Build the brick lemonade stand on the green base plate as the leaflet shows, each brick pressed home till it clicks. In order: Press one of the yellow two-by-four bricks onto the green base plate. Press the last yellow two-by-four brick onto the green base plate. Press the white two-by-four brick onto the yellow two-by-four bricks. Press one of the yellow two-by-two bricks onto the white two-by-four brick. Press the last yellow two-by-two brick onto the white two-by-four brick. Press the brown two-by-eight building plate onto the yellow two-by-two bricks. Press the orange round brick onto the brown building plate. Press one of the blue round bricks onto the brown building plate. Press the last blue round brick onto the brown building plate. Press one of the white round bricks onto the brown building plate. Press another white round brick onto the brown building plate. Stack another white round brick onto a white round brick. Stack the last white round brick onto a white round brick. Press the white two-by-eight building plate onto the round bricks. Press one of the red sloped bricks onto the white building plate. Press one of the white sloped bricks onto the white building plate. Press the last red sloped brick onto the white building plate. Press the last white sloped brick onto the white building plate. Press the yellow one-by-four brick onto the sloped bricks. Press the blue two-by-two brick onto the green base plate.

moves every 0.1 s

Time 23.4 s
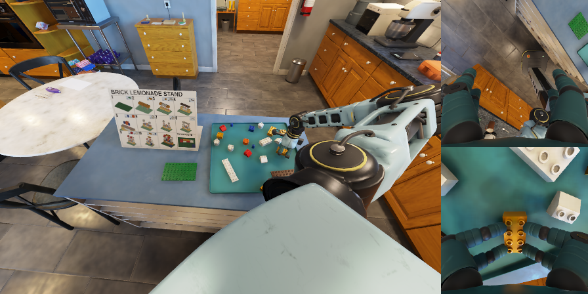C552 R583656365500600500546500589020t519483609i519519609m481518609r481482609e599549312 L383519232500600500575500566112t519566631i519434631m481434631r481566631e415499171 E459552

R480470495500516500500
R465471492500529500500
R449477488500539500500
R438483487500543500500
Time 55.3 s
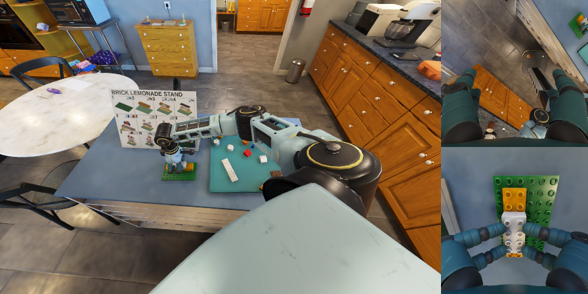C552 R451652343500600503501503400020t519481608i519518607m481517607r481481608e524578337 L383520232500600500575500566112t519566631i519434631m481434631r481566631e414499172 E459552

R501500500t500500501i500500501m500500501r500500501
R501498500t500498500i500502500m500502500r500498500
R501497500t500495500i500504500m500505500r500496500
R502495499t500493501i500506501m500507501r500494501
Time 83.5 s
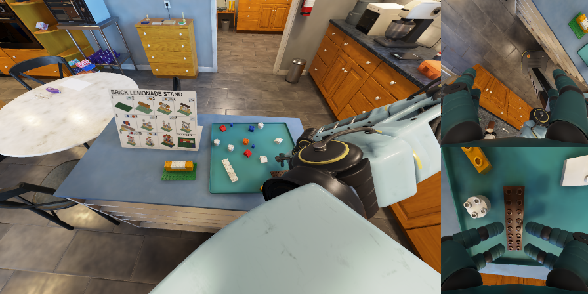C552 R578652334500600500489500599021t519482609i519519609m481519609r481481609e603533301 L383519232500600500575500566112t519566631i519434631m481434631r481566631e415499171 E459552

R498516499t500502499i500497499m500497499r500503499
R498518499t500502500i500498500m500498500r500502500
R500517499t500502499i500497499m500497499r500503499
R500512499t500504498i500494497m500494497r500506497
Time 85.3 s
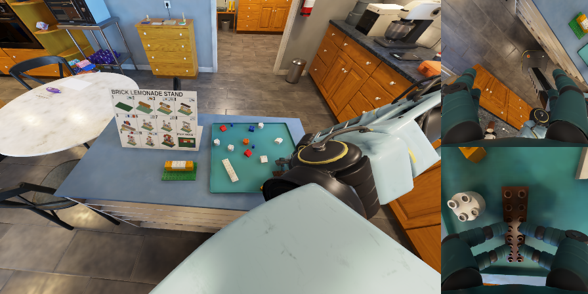C552 R580659334500600500489500599012t519485610i519514609m481513609r481487609e602537305 L383520232500600500575500566112t519566631i519434631m481434631r481566631e415499172 E459552

Rm500504503
Rr500496503
R503502500t500489501i500516503m500517503r500483503
R503499500i500519502m500519502r500481502
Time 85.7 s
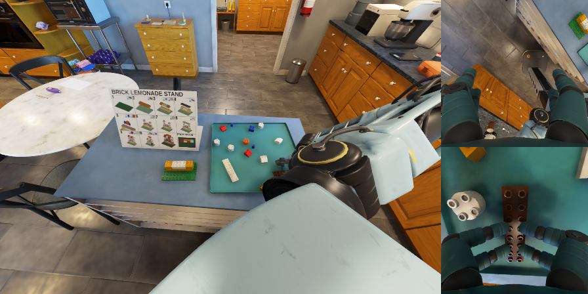C552 R581659334500600500489500599014t519484609i519515609m481515609r481484610e602537305 L383520232500600500575500566112t519566631i519434631m481434631r481566631e415499172 E459552

R502494500t500490500i500520502m500520502r500484501
R501486500i500506500m500506500r500497499
R499481499i500499499m500499499r500501499e504490486
R498480498r500501499
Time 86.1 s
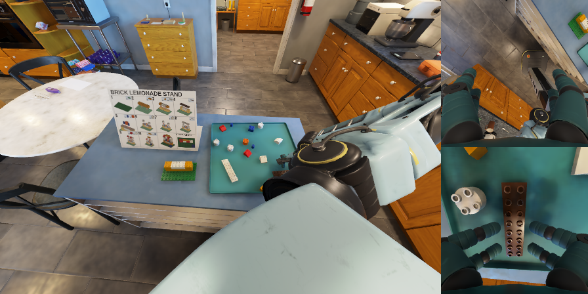C552 R581656334500600500489500599036t519475610i519527611m481527611r481474611e602534302 L383519232500600500575500566112t519566631i519434631m481434631r481566631e415499171 E459552

R498484498i500499499m500499499r500501499
Ri500499499m500499499
hold
hold
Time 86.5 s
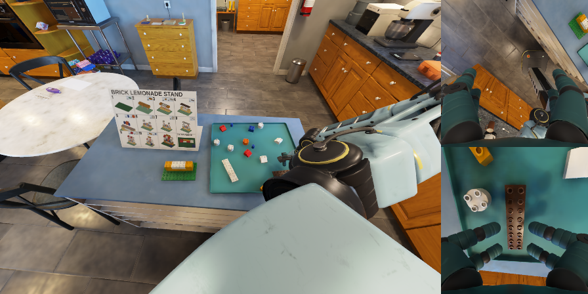C552 R580652334500600500489500599035t519475610i519526610m481526610r481474610e603532300 L383520232500600500575500566112t519566631i519434631m481434631r481566631e415499172 E459552

hold
hold
hold
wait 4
R498504499
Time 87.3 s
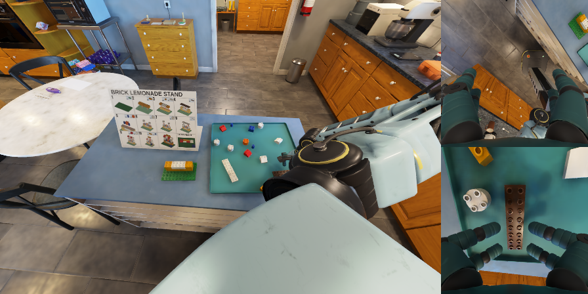C552 R580652334500600500489500599034t519475610i519525610m481525610r481475610e603532300 L383520232500600500575500566112t519566631i519434631m481434631r481566631e415499171 E459552

R497509499
R497515499
R498519500
R499519500499501500500
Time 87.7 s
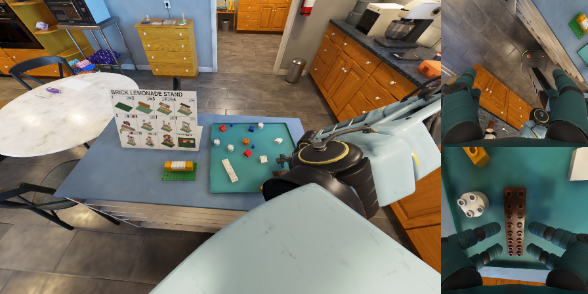C552 R579656334500600500489500599034t519475610i519525610m481525610r481475610e602535303 L383520232500600500575500566112t519566631i519434631m481434631r481566631e415499171 E459552

R500516499
R500510499500500500500
hold
hold
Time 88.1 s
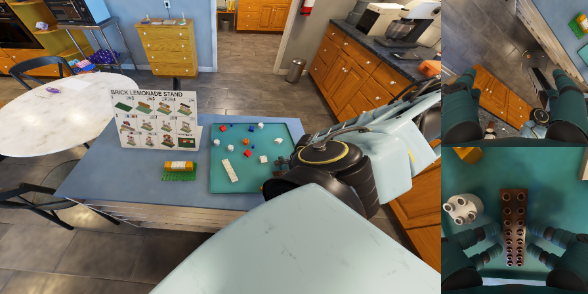C552 R579660334500600499489501599034t519475610i519525610m481525610r481475610e601538306 L383520232500600500575500566112t519566631i519434631m481434631r481566631e415499171 E459552

hold
hold
hold
R500500499t500511499i500489499m500489499r500511499
R500501499t500502499i500497499m500497499r500503499
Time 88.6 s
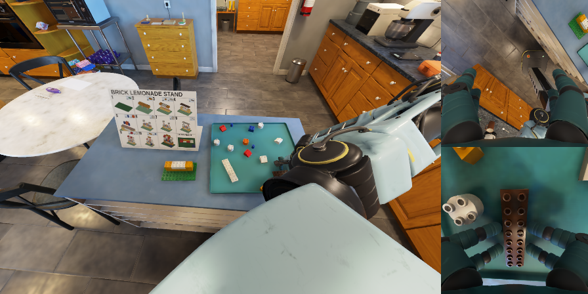C552 R579661334500600500489500599026t519479609i519522609m481522609r481478610e601538306 L383520232500600500575500566112t519566631i519434631m481434631r481566631e415499171 E459552

Rt500503499i500497499m500497499r500503499
Rt500501500i500499500m500499500r500501500
Rt500504500i500496499m500496499r500504499
Rt500504499i500494498m500494498r500506498
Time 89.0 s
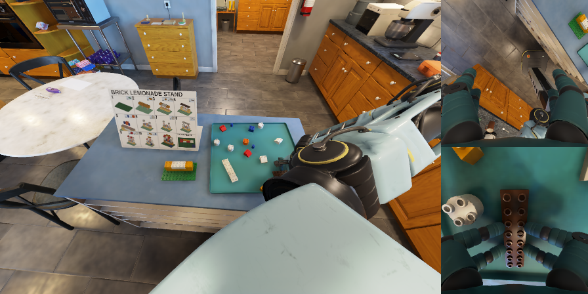C552 R579661334500600500489500599022t519481609i519520609m481520609r481480609e601538306 L383520232500600500575500566112t519566631i519434631m481434631r481566631e415499171 E459552

hold
Rt500503498
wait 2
R499489500
R494477500
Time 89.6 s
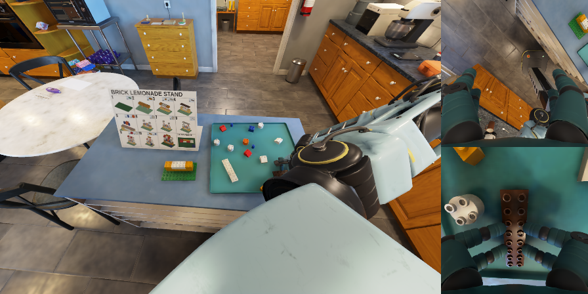C552 R579659334500600500489500599020t519482608i519518608m481518608r481482608e601538306 L383520232500600500575500566112t519566631i519434631m481434631r481566631e415499171 E459552

R475472501500501500500
R455474501500502500500e501500497
R437479502e499512507
R428483504500502500500
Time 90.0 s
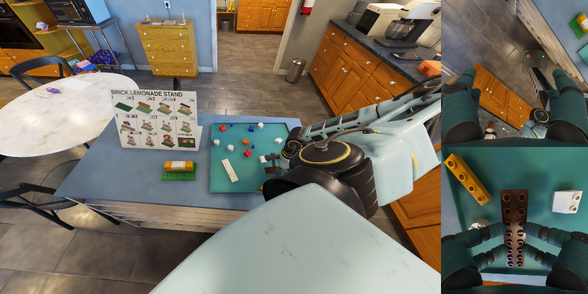C552 R565651335500600500491500600020t519482608i519518608m481518608r481482608e602536304 L383520232500600500575500566112t519566631i519434631m481434631r481566631e415499172 E459552

R424485505
R422486504500502500500
R422487504
R422488503
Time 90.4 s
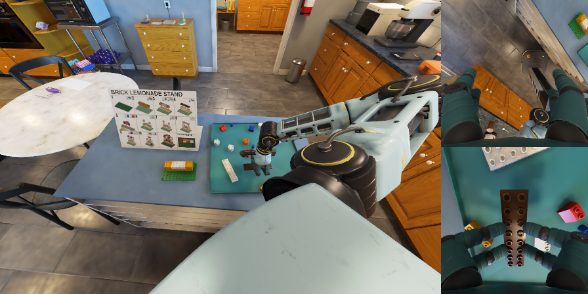C552 R539647336501600499493501600020t519482608i519518608m481518608r481482608e598545314 L383519232500600500575500566112t519566631i519434631m481434631r481566631e415499171 E459552

R422489503501502501500
R422490503i500496498m500495498r500504498
R422490503t500503499i500495497m500495497r500505498
R422491503500502500500
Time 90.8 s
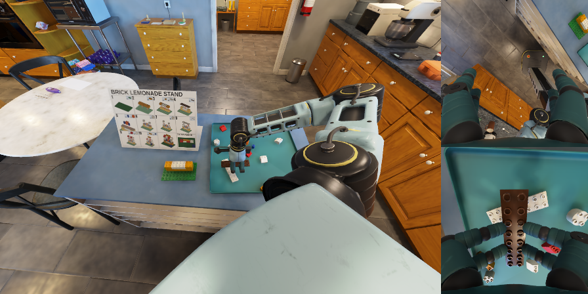C552 R514643338500600500495500600020t519482608i519518608m481518609r481482609e585557328 L383519232500600500575500566112t519566631i519434631m481434631r481566631e415499171 E459552

R422492503e439529534
R422493503e435526529
R422494503501501501500e430520524
R422495503501502501500e429519517
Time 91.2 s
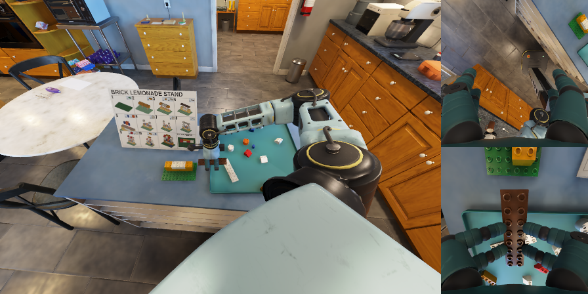C552 R488642339501600499497501600020t519482609i519518608m481518608r481482609e565566338 L383519232500600500575500566112t519566631i519434631m481434631r481566631e415499171 E459552

R422497503e427516511
R423499503501502501500
R427503503
R433507503501502501500
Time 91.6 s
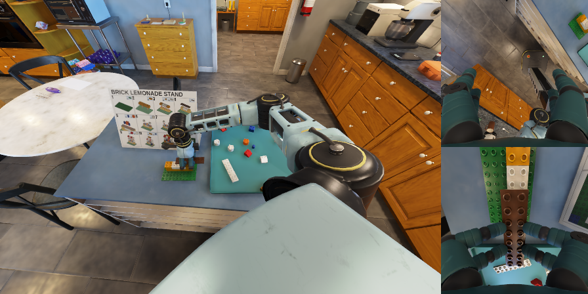C552 R463642341501600499499501600020t519482609i519518608m481518608r481482609e541571341 L384520232500600500575500566112t519566631i519434631m481434631r481566631e416499171 E459552

R448513502
R464516501
R482513501
R493508501
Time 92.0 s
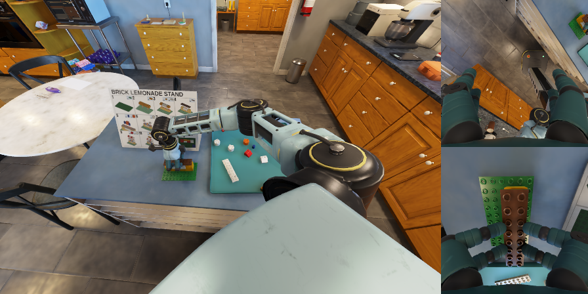C552 R451646341501600500500500600020t519482609i519518608m481518608r481482609e526574338 L384520232500600500575500566112t519566631i519434631m481434631r481566631e416499171 E459552

Rr500506496
hold
R502500500500500501500
hold
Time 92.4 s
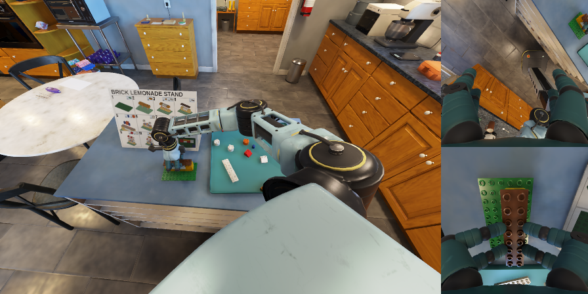C552 R451647341500600500500500600020t519482609i519518608m481518608r481482609e525574337 L384520232500600500575500566112t519566631i519434631m481434631r481566631e416499171 E459552

hold
R505497500
R509495500
R513497501
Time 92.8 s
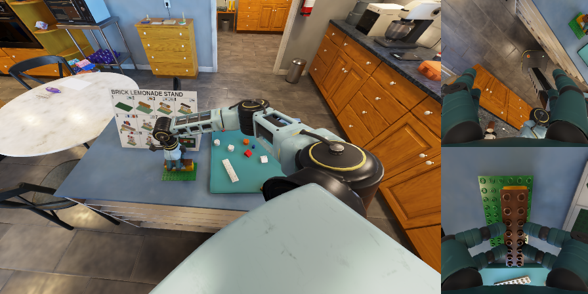C552 R452646341500600500500500600020t519482609i519518608m481518608r481482609e527574338 L384520232500600500575500566112t519566631i519434631m481434631r481566631e416499171 E459552

R514500501
R511502500
hold
hold
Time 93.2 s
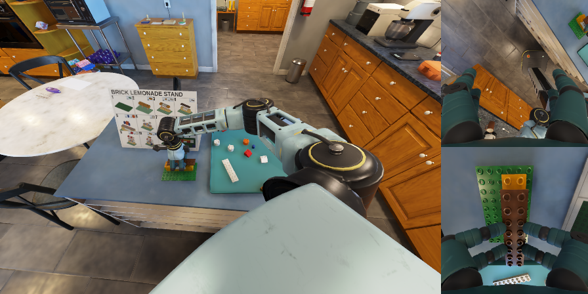C552 R455646342500600500500500600020t519482609i519518608m481518608r481482609e530574339 L384520232500600500575500566112t519566631i519434631m481434631r481566631e415499171 E459552

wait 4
R502499501
hold
hold
hold
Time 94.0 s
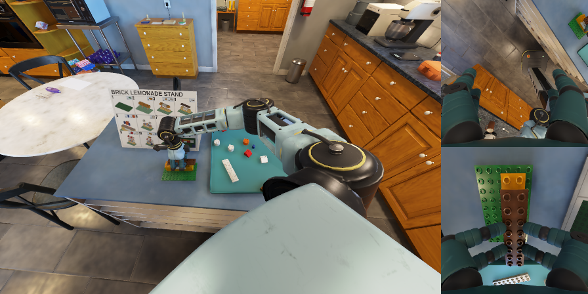C552 R455646342500600500500500600020t519482609i519518608m481518608r481482609e530574339 L384520232500600500575500566112t519566631i519434631m481434631r481566631e416499171 E459552

hold
R498498499
R494496499
R490498498
R488501498
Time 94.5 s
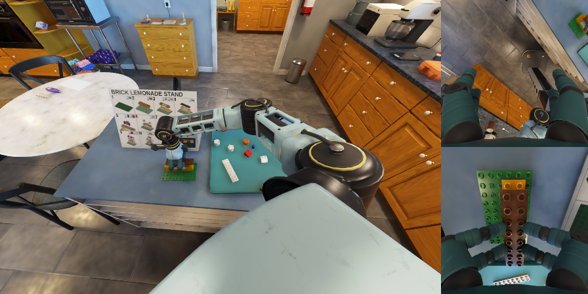C552 R453646342500600500500500600020t519482609i519518608m481518608r481482609e528574338 L384520232500600500575500566112t519566631i519434631m481434631r481566631e415499171 E459552

hold
hold
hold
R501500499
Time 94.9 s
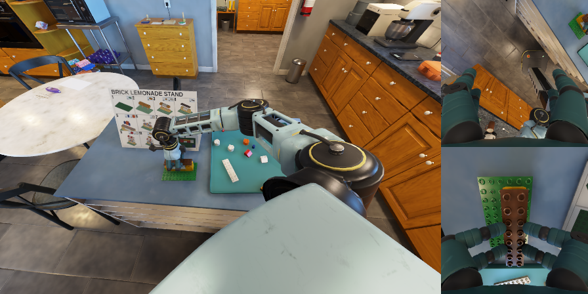C552 R451646342500600500500500600020t519482609i519518608m481518608r481482609e526574338 L384520232500600500575500566112t519566631i519434631m481434631r481566631e416499171 E459552

hold
hold
R500502500
R500504500499499500500
R500505500
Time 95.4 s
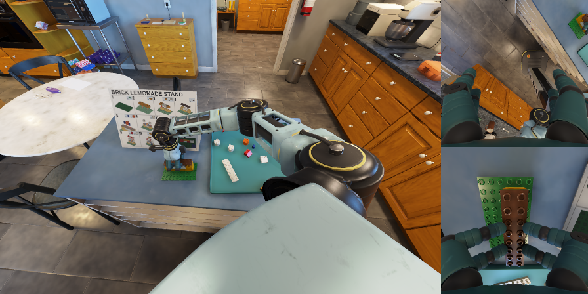C552 R451647342500600499500501600020t519482609i519518608m481518608r481482609e526575337 L384520232500600500575500566112t519566631i519434631m481434631r481566631e416499171 E459552

R501505500
R501504500500500501500i500495499m500495498r500507495
hold
hold
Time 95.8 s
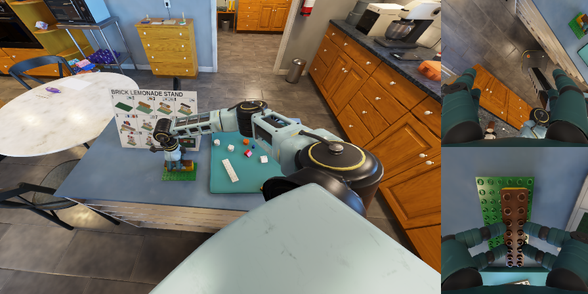C552 R451649342500600499499501600020t519482609i519518609m481518609r481482609e526575337 L384520232500600500575500566112t519566631i519434631m481434631r481566631e416499171 E459552

hold
R501500499501500500500
R501500499502501500500i500494496m500494496r500506496
R501501499
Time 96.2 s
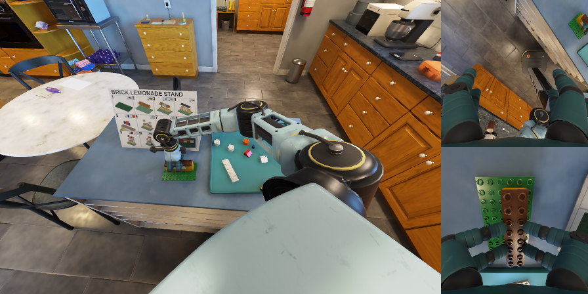C552 R451649342500600500499500600020t519483609i519519610m481519609r481483608e526575337 L384520232500600500575500566112t519566631i519434631m481434631r481566631e416499171 E459552

R501503500
R501505500
R501507500
R501507500499500500500
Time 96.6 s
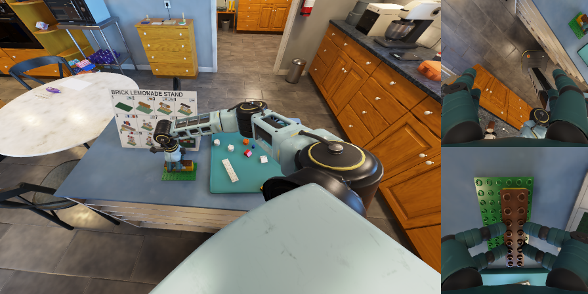C552 R451649342499600501500499600020t519482609i519518609m481518609r481482608e525576337 L384520232500600500575500566112t519566631i519434631m481434631r481566631e415499171 E459552

hold
hold
hold
R502509500499500500500
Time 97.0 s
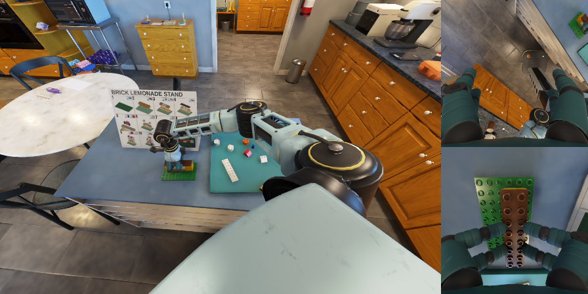C552 R450650342499600500500500600020t519482608i519518608m481518608r481482608e525576338 L383520232500600500575500566112t519566631i519434631m481434631r481566631e415499172 E459552

R502512500497500500500
R502515500r500505498
R502517500496500499500
R502520500496500499500
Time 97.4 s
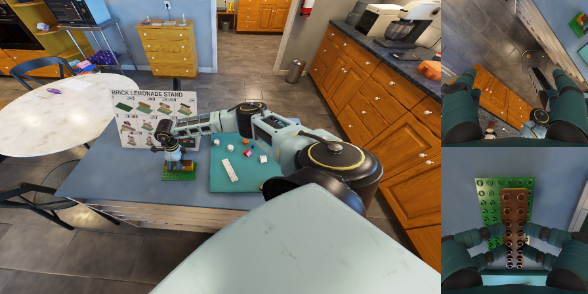C552 R450650343498600497500503600020t519482608i519518607m481518606r481482607e524576338 L383520232500600500575500566112t519566631i519434631m481434631r481566631e414499173 E459552

R502522500495500499500
R502522500
hold
hold
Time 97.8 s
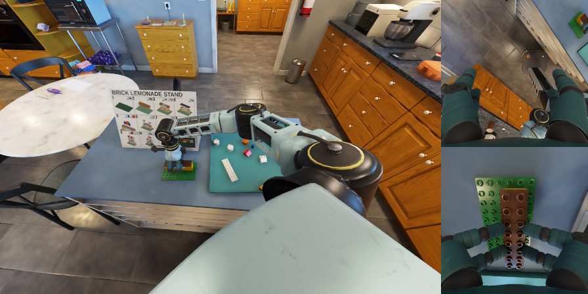C552 R450651343498600494500506600020t519481607i519518606m481518605r481481607e524577338 L383520232500600500575500566112t519566631i519434631m481434631r481566631e414499173 E459552

hold
R502509499503500499500t500502500i500498500m500498501r500503500
R502500499506500499500t500500501i500500501m500500501r500500501
R502498499506500499500t500498500i500502500m500502500r500498500
R501497499t500495501i500504501m500503501r500496501
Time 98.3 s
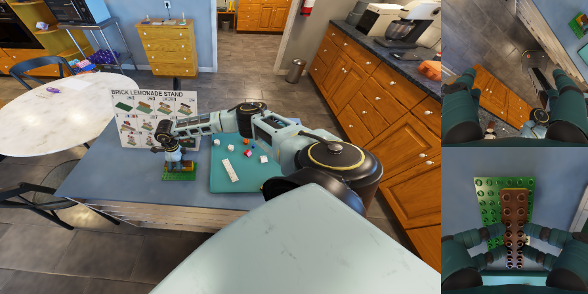C552 R451650342499600499500501600020t519482607i519518606m481518606r481482607e526576337 L383520232500600500575500566112t519566631i519434631m481434631r481566631e415499171 E459552

R502497499t500491504i500507504m500507504r500492504
R502496498501500500500t500491504i500507504r500491505
R502493499t500495503i500506504m500506504r500494504
R501492500m500504503
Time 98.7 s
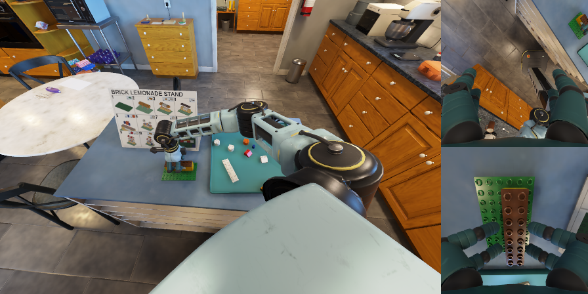C552 R451649342499600501500499600036t519473611i519525610m481525610r481473611e526575337 L384519232500600500575500566112t519566631i519434631m481434631r481566631e416499171 E459552

R501493500
Ri500501501
hold
hold
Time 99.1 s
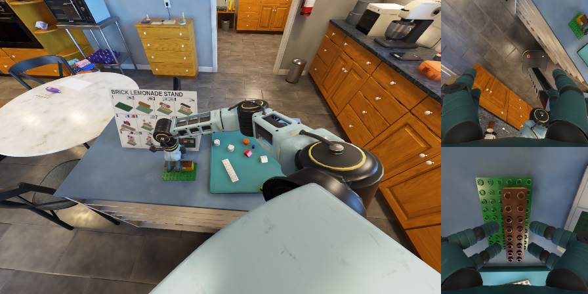C552 R451648342499600501500499600038t519473611i519527612m481527611r481473612e526575337 L384520232500600500575500566112t519566631i519434631m481434631r481566631e416499171 E459552

hold
R508493503500506500500t500503498i500497498m500497498r500503498
R517487507499513499500
R534485514499523499500t500503498r500503498
R549486519499530499500t500499500i500500499m500500499r500500499
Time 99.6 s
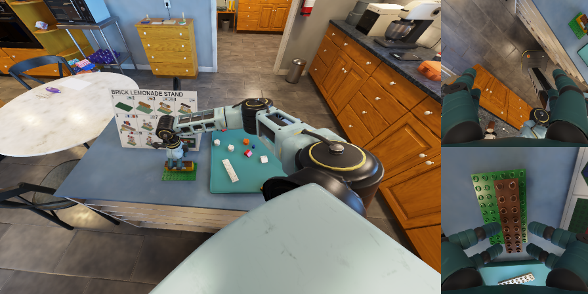C552 R456645344500600500512500599033t519476610i519525610m481525610r481475610e531573339 L384520232500600500575500566112t519566631i519434631m481434631r481566631e416499171 E459552

R562490525500535500500t500502499i500497498m500497498r500503498
R569492528500538500500t500500499i500500499m500500499r500500499
R572493529500538500500t500502499i500497499m500497499r500503499
R573495529499538499500t500501500i500499500m500500501r500501500
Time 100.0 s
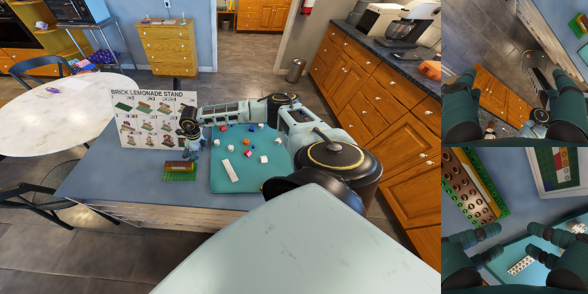C552 R476642352499600501550500587031t519476609i519524609m481523609r481476609e550570340 L384520232500600500575500566112t519566631i519434631m481434631r481566631e415499171 E459552

R573497529499537499500
R573499529499537499500
R573500529500537499500
R573501529500537499500
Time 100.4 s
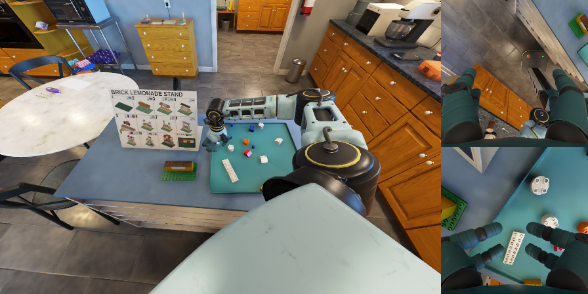C552 R499641362499600500581501558029t519477609i519523609m481523610r481477609e569565336 L384520232500600500575500566112t519566631i519434631m481434631r481566631e415499171 E459552

R573504529500538499500
R572507529500538499500
R568511527500538500500
R560515524500536500500
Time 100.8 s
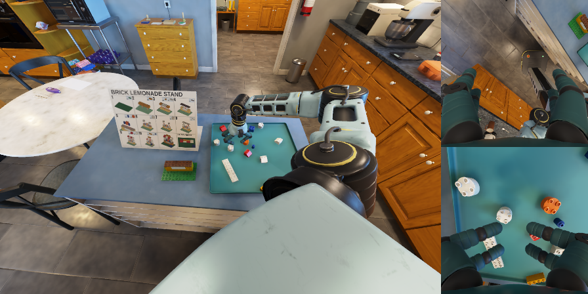C552 R523643371500600500598500519029t519477609i519523609m481523610r481477609e581559331 L383520232500600500575500566112t519566631i519434631m481434631r481566631e415499171 E459552

R546519518500529500500
R531521512501521499500
R517515506501512499500
hold
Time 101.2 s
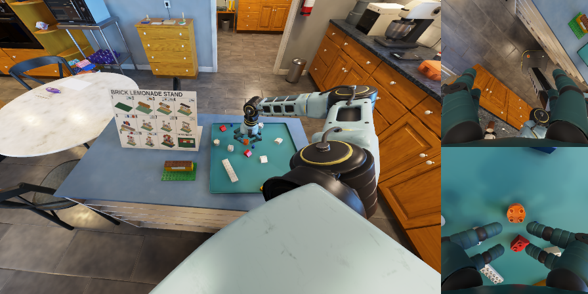C552 R535650377500600500600500491029t519477609i519523609m481523610r481477609e583559329 L383520232500600500575500566112t519566631i519434631m481434631r481566631e415499171 E459552

hold
hold
hold
R500500499
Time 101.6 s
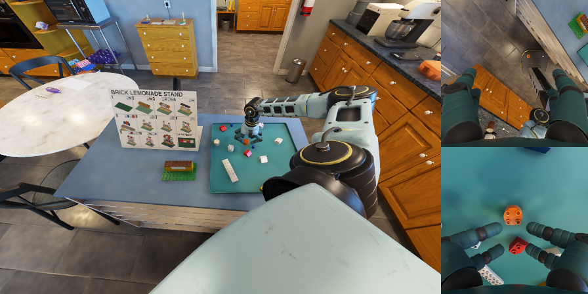C552 R536650377500600500599500489029t519477609i519523609m481523610r481477609e583559329 L383520232500600500575500566112t519566631i519434631m481434631r481566631e415499171 E459552

R500501499
R499504499
R499507499
R499511499500499500500
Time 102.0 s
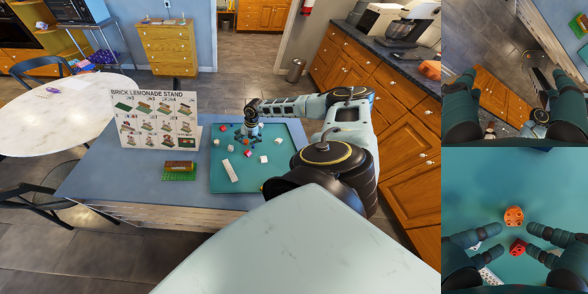C552 R535652377500600500599500489029t519477609i519523609m481523610r481477609e583559329 L383520232500600500575500566112t519566631i519434631m481434631r481566631e415499171 E459552

R500514499
R500514499
R500512499
R500508499
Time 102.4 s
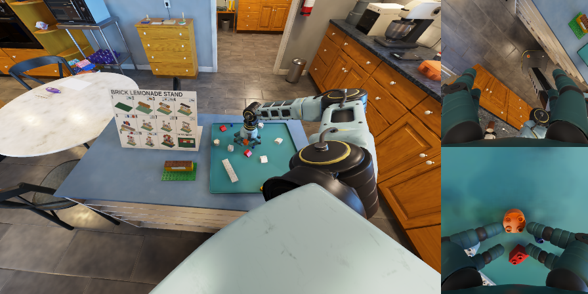C552 R535656377500600500600500490029t519477609i519523609m481523610r481477609e581561330 L383520232500600500575500566112t519566631i519434631m481434631r481566631e415499171 E459552

hold
hold
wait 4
R499499499
hold
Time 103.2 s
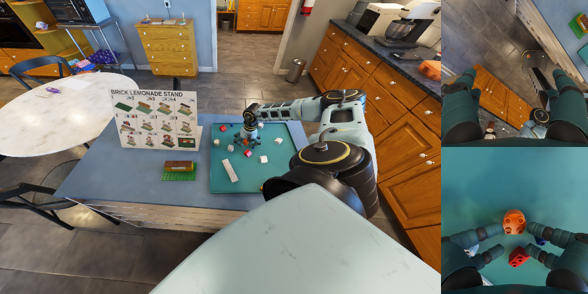C552 R535657377500600500600500490029t519477609i519523609m481523610r481477609e581562330 L383520232500600500575500566112t519566631i519434631m481434631r481566631e415499171 E459552

hold
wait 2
R500500499t500505500i500495500m500494499r500505500
hold
Rt500505500
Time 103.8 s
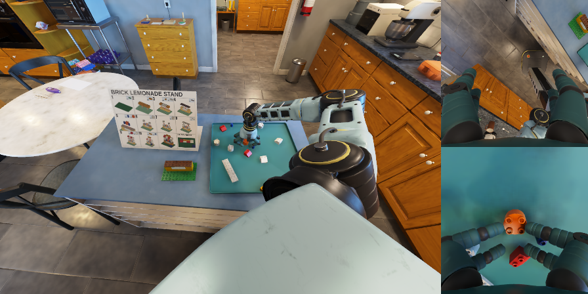C552 R535657377500600500600500490023t519480609i519520609m481520609r481480609e581562330 L383520232500600500575500566112t519566631i519434631m481434631r481566631e415499171 E459552

Rt500505500i500495500m500495500r500505500
Rt500499500m500495500r500505500
R501501499t500501500i500499500m500499500r500501500
Rt500502498i500496497m500498498r500502498
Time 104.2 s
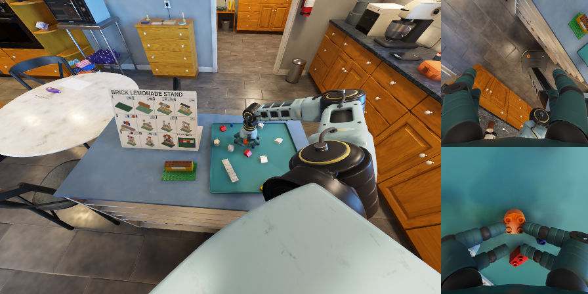C552 R535657377500600500600500490020t519482609i519518609m481515609r481485609e581562330 L383520232500600500575500566112t519566631i519434631m481434631r481566631e415499171 E459552

Rt500505497i500494496m500496496r500504497
Rt500506496i500492495m500494495r500506496
Rm500495497
Rt500507496i500491495
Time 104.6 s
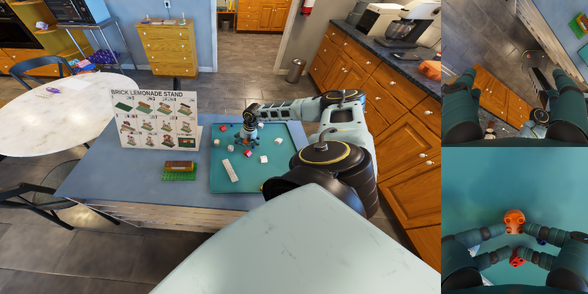C552 R535657377500600500600500490020t519482609i519518609m481510605r481490605e581562330 L383520232500600500575500566112t519566631i519434631m481434631r481566631e415499171 E459552

Rt500507497
R500494498
R499483498500499500500
R490471494500492500500
R475465488500480500500
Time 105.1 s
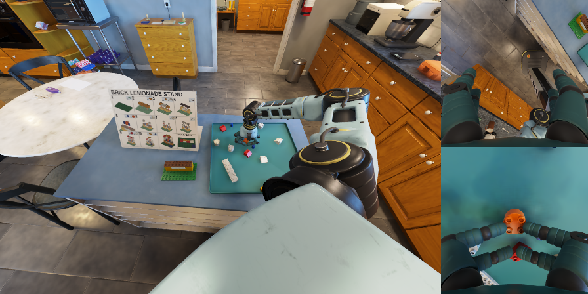C552 R534653376500600500600500492020t519483609i519519609m481510604r481490605e582560329 L383520232500600500575500566112t519566631i519434631m481434631r481566631e415499171 E459552

R457467480500470500500
R444472474500463500500
R436478471500461500500e477508514
R432483469499461500500e469511517
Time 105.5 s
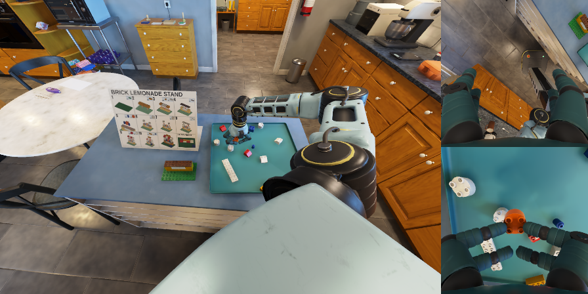C552 R518644369500600501596500529020t519483609i519519609m481510604r481490605e579561332 L383520232500600500575500566112t519566631i519434631m481434631r481566631e415499171 E459552

R431487469499461500500
R431490468500462500500
R431492468500462501500
R431494467500462501500
